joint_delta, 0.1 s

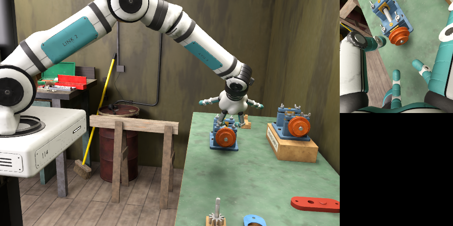R joints -27 47 78 59 49 78, 626 476 198, -1 72 -69, 0 -69 -72, 70, tips 0 -43 146, 113 -37 129, 25 35 146, -25 35 146, -111 -36 131. Torso joints 755. Base. Camera 542 -702 528, -12 95 -28, 99 13 4

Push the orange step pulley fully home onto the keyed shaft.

done
